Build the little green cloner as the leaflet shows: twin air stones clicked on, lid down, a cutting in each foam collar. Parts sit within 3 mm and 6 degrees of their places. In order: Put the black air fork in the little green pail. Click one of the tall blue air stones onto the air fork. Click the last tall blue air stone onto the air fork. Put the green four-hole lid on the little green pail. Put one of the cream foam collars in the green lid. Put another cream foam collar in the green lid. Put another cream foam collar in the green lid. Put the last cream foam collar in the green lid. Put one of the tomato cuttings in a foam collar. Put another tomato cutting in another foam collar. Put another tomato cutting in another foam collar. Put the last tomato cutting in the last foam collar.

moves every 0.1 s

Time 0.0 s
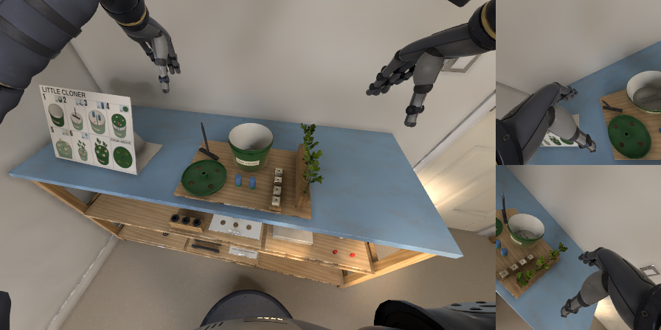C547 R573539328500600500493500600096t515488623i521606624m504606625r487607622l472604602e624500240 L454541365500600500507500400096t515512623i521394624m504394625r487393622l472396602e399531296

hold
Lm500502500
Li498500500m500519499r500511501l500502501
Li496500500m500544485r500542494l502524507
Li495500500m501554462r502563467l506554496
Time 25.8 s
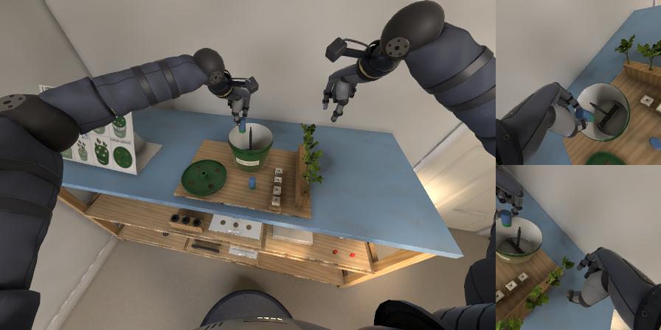C547 R560560357500600500494500600029t515516624i515577625m506544574r490540566l479539560e621547290 L498580376502600502448502415008t516470624i515440625m507455563r490457556l478458551e419538307

L501522512500518500500
L500528509500518500500t501483495i503518493
L501531506500518500500
L501532505501516499500
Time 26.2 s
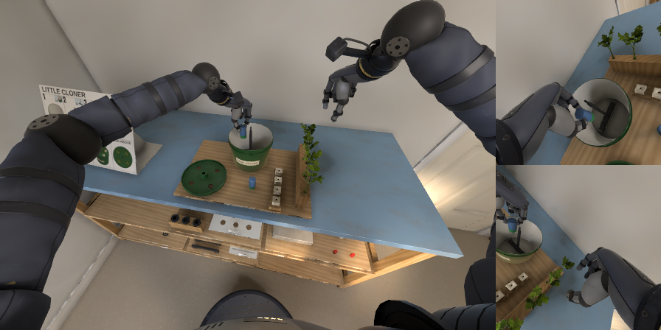C547 R560560357500600500494500600029t515516624i515577625m506544574r490540566l479539560e621547290 L498591381502600501427502432008t516470624i516440625m507455563r490457556l478458551e422548309

L500534503501510500500
L500536501e503517500
L500533500
L500527500
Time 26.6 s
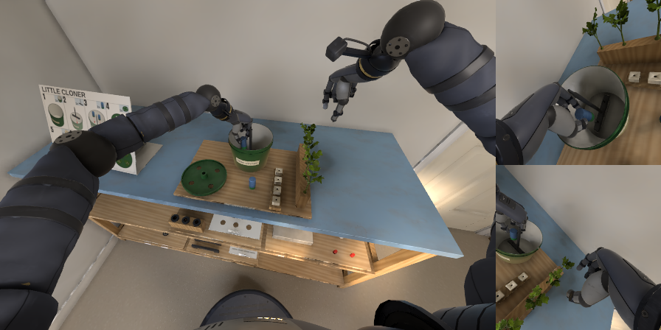C547 R560560357500600500494500600029t515516624i515577625m506544574r490540566l479539560e621547290 L498606382502600501421502439008t516470624i516440625m507455563r490457556l478458551e424556309

L500519500
L500511500
L499505499
hold
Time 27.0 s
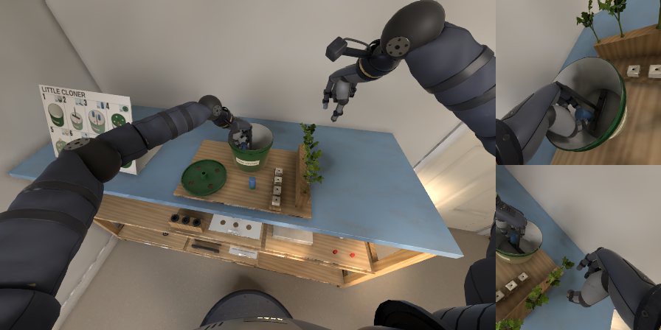C547 R560560357500600500494500600029t515516624i515577625m506544574r490540566l479539560e621547290 L498612382502600501421502439008t516470624i516440625m507455563r490457556l478458551e424559309

hold
L500499500
hold
hold
L500500499
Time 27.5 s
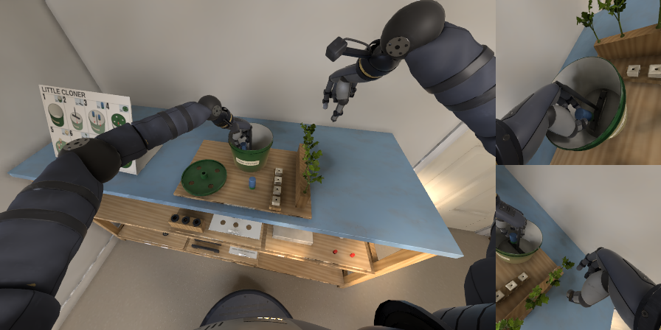C547 R560560357500600500494500600029t515516624i515577625m506544574r490540566l479539560e621547290 L498612382502600501421503439008t516470624i516440625m507455563r490457556l478458551e424559309

L498502498
L498504498
L499505499
L500505500
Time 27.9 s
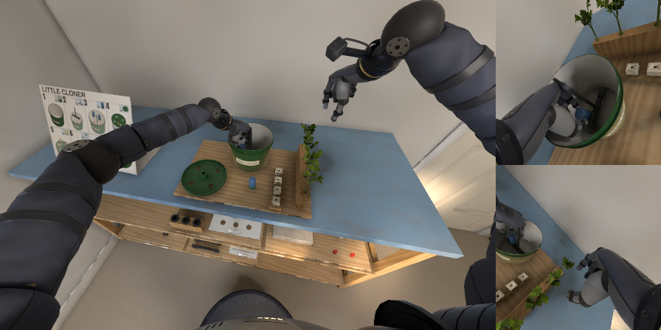C547 R560560357500600500494500600029t515516624i515577625m506544574r490540566l479539560e621547290 L498614381502600501421503439008t516470624i516440625m507455563r490457556l478458551e423560308

L500505500
L500505500
L500505500
L500507500
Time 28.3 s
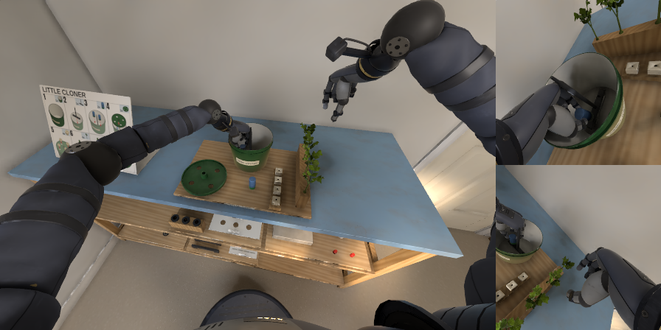C547 R560560357500600500494500600029t515516624i515577625m506544574r490540566l479539560e621547291 L498615382502600502421503439008t516470624i516440625m507455563r490457556l478458551e424561309

L500500500
hold
hold
hold
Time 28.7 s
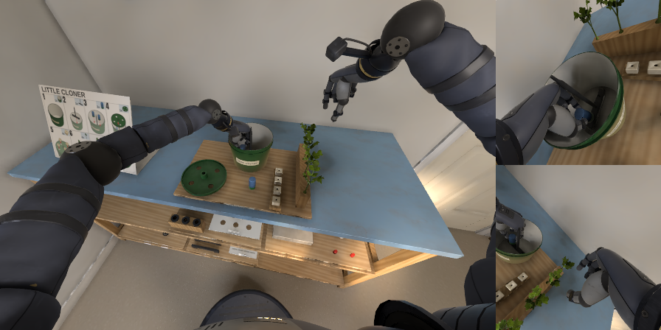C547 R560560357500600500494500600029t515516624i515577625m506544574r490540566l479539560e621547290 L498615381502600501421502439007t516470624i516440625m507455563r490457556l478458551e424561308

hold
hold
L500496500
L500492500
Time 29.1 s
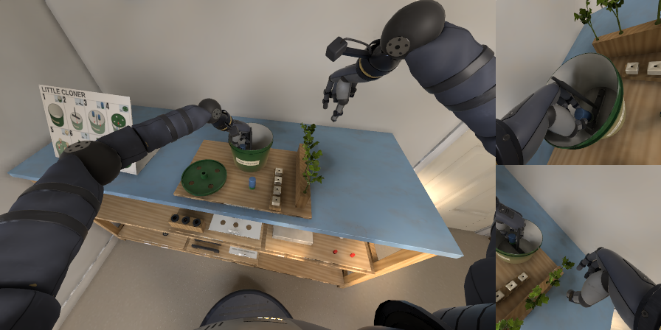C547 R560560357500600500494500600029t515516624i515577625m506544574r490540566l479539560e621547290 L498614381502600501421503439006t516469624i516441625m507455563r490457556l478458551e424561308

hold
L500498499
hold
L499500500
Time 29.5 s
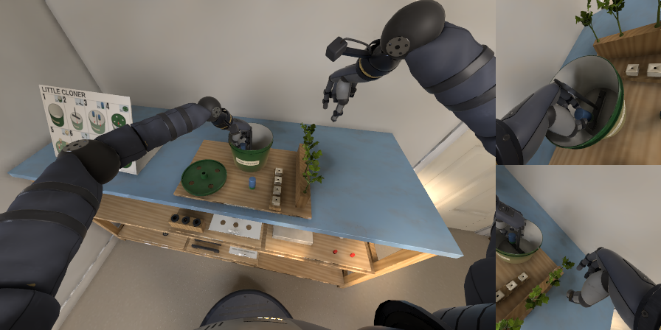C547 R560560357500600500494500600029t515516624i515577625m506544574r490540566l479539560e621547290 L498613381502600501421503439006t516469624i516441625m507455563r490457556l478458551e423560308

hold
hold
hold
L501500500
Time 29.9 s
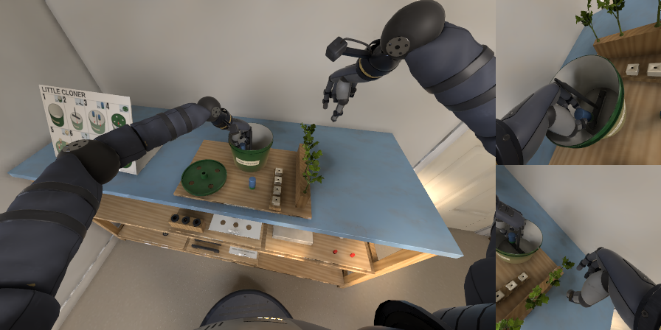C547 R560560357500600500494500600029t515516624i515577625m506544574r490540566l479539560e621547290 L498613381502600501421503439006t516469624i516441625m507455563r490457556l478458551e423560308

L501501501502500501500
L501503501503500502500
L500504500
L500504500
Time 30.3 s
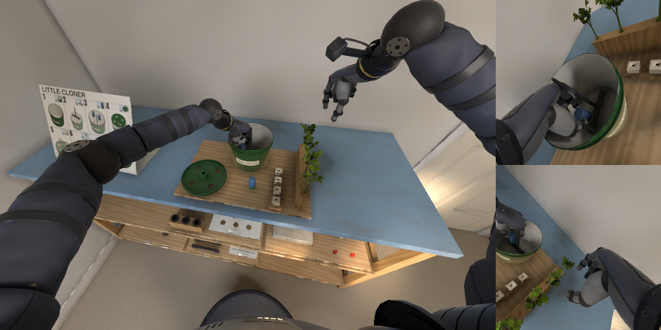C547 R560560357500600500494500600029t515516624i515577625m506544574r490540566l479539560e621547290 L498614382500600504421503439007t516470624i516441625m507455563r490457556l478458551e424560308

L500505500
L500505500
L500505499
L500506499
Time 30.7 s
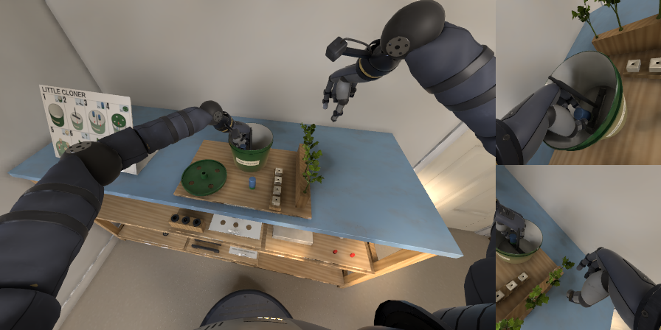C547 R560560357500600500494500600029t515516624i515577625m506544574r490540566l479539560e621547291 L498616382501600504421503439008t516470624i516440625m507455563r490457556l478458551e424561309

L500508500
L500500501
L500500500
hold
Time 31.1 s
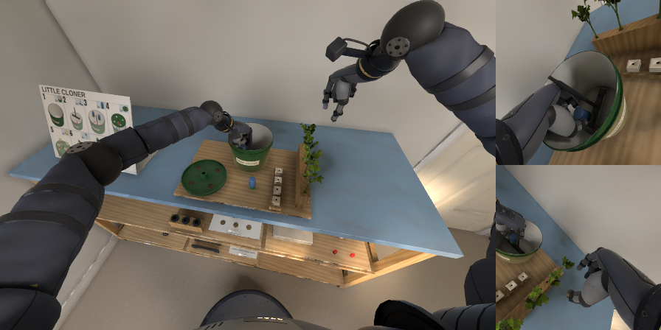C547 R560560357500600500494500600029t515516624i515577625m506544574r490540566l479539560e621547290 L498616382501600504421503439008t516471624i516440625m507455563r490457556l478458551e424561308

hold
hold
hold
L500495500
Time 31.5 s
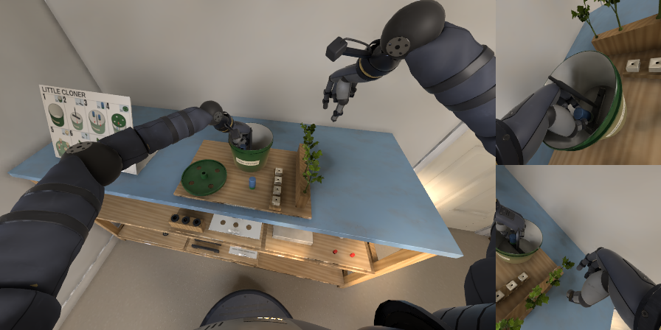C547 R560560357500600500494500600029t515516624i515577625m506544574r490540566l479539560e621547290 L498616382500600504421503439008t516471624i516440625m507455563r490457556l478458551e424562308

L500491500
L500492500
hold
hold
hold
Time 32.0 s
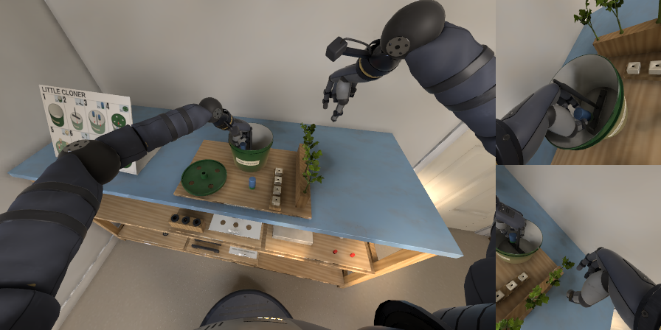C547 R560560357500600500494500600029t515516624i515577625m506544574r490540566l479539560e621547290 L498613382500600504421503439008t516471624i516440625m507455563r490457556l478458551e424560308

hold
L500500498
L499500496499500500500
L499501495
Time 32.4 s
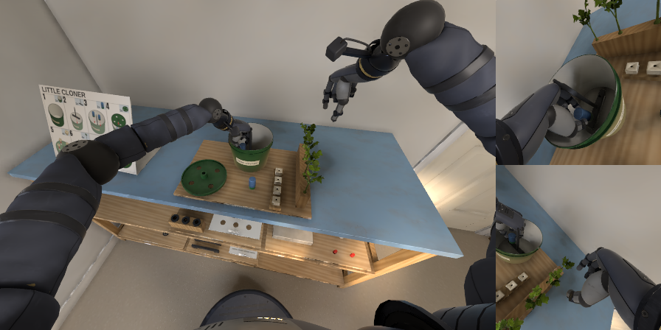C547 R560560357500600500494500600029t515516624i515577625m506544574r490540566l479539560e621547290 L498613381500600503421502439008t516471624i516440625m507455563r490457556l478458551e423560308

L500503497
L500504499
L500505500
L500505500
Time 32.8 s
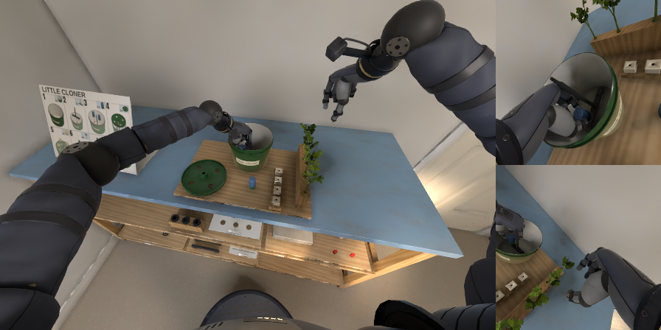C547 R560560357500600500494500600029t515516624i515577625m506544574r490540566l479539560e621547290 L498615380500600503421502439008t516471624i516440625m507455563r490457556l478458551e423561308

L500505500
L499504500
L499506500
L500507500
